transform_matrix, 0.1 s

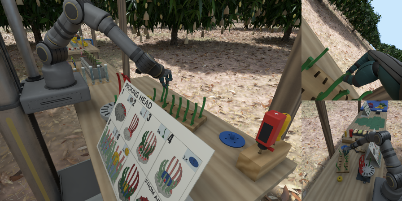R 517 -280 173, 31 10 -94, 90 27 33, 0, tips 13 28 105, 14 43 105, 6 36 57. Base. Camera 72 -899 479, 44 77 -46, 87 -49 0
matrix: -0.289 0.905 0.313 0.517 0.957 0.271 0.099 -0.280 0.005 0.329 -0.944 0.173; gripper: 0.000; thumb: 0.013 0.028 0.105; index: 0.014 0.043 0.105; middle: 0.006 0.036 0.057
base: 0.000 0.000 0.000

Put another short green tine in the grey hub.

matrix: -0.314 0.897 0.311 0.499 0.950 0.295 0.108 -0.288 0.005 0.329 -0.944 0.243; thumb: 0.014 0.037 0.102; index: 0.015 0.038 0.104; middle: 0.006 0.036 0.054
